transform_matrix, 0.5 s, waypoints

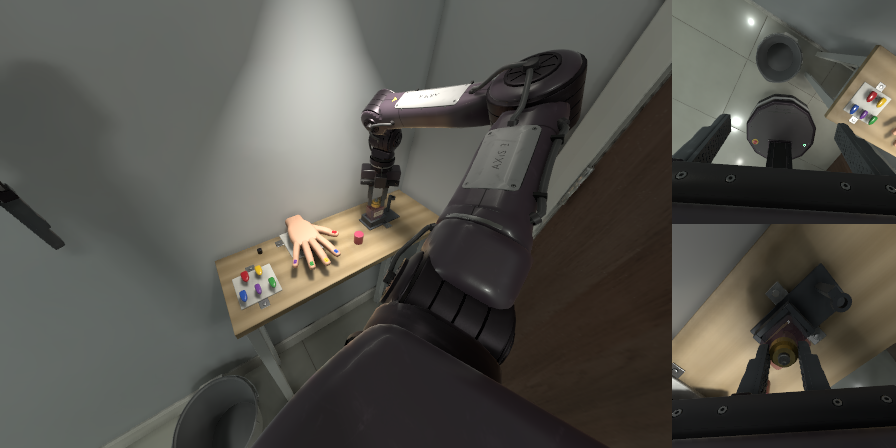R 315 -634 886, 0 0 -100, -89 -45 0, 29. L 512 19 1107, 0 0 -100, 0 -100 0, 110. Base. Head -57 41. Camera 100 -73 1310, 41 -62 -67, -83 -55 0
right matrix: 0.451 -0.892 -0.002 0.315 -0.892 -0.451 -0.003 -0.634 0.002 0.003 -1.000 0.886; gripper: 0.029
left matrix: 1.000 0.000 -0.001 0.512 0.000 -1.000 0.002 0.019 -0.001 -0.002 -1.000 1.107; gripper: 0.110
base: 0.000 0.000 0.000
head: -0.987 0.724

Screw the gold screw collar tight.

right matrix: 0.099 -0.995 -0.002 0.315 -0.995 -0.099 -0.006 -0.634 0.006 0.003 -1.000 0.885; gripper: 0.000
left matrix: 1.000 0.000 0.000 0.512 0.000 -1.000 0.001 0.019 0.000 -0.001 -1.000 1.107
head: -0.985 0.723
